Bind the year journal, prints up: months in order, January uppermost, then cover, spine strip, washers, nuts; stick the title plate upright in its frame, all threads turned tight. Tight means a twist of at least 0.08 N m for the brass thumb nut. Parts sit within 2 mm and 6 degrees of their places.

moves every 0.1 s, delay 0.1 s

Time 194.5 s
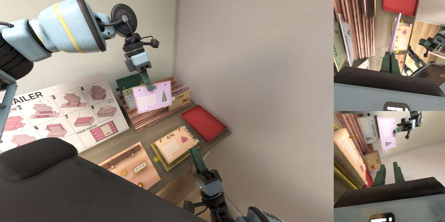C547 R523594295469467589507406467022e611596221 L484566341529592475540465416003e403523315 E522547

R498478495514509506500 L528499472483508493500
R499481495513508505500 L527499472483507493500
R499486497509505504500 L527499472483507494500
R499491498506503502500 L527498473483508494500
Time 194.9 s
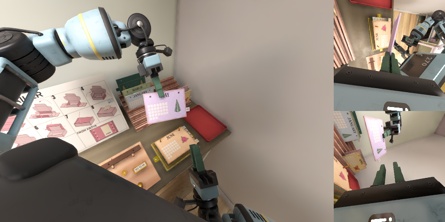C547 R522584292484447583508415447022e604602223 L496565329533580449526441424003e412528319 E522547

R500496499503502501500 L525498475484507494500
R500498501 L523498477486506494500e518512505
R499495507e499497507 L517498483490505496500e515507503
R498490513e498494512 L510499489493503497500e510505502
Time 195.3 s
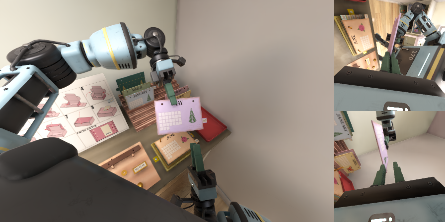C547 R522581292488442581508419443022e602603224 L507564318533562429512422438003e421534322 E522547

R497488516 L504499496
R497490515 L501501499
R499494509
R500498503
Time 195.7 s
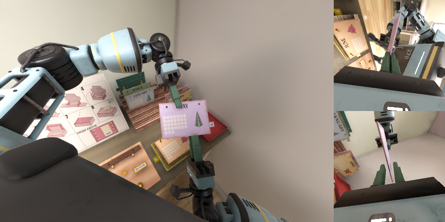C547 R521577298488442581509419443022e601602229 L510564316533556424509418443003e423535322 E522547

hold
R500500500500500500478
hold
hold
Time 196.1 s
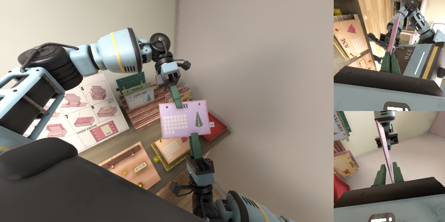C547 R521577299488442581509419443012e600602229 L510564316533557424509419443003e423535323 E522547

hold
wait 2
L500500500500500501519
hold
L500500500500500500500
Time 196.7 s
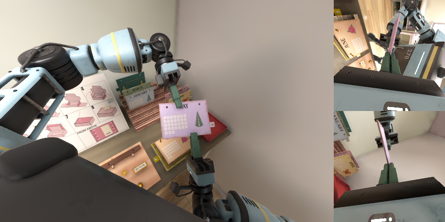C547 R521577299488442581509419443003e600602229 L510564316533557424509419443007e423535323 E522547

hold
L499498503
L499494508
R500501500499499500500 L498489518501499500500
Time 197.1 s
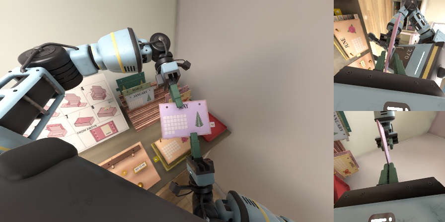C547 R521577299488442581509419443003e600602229 L510564316533557424509418443022e424535323 E522547

R500504501497498499500 L497486531504498501500
R500509502495496498500 L499492535508496501500
R500514504492493496500 L502505531512494501500
R500519505489491495500 L503515527516492501500
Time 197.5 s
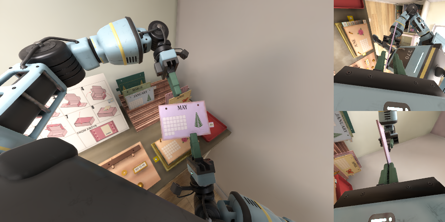C547 R521579299485446582509416446003e602601229 L509559327535561429511422438022e427532323 E522547

R499521505487490495500 L503518525517491501500
R499522505486490495500e518484498 L502518525517491501500
R500523505486490494500e518482499 L503518526517491501500
R500523505486489494500e517482499 L503517526517491501500
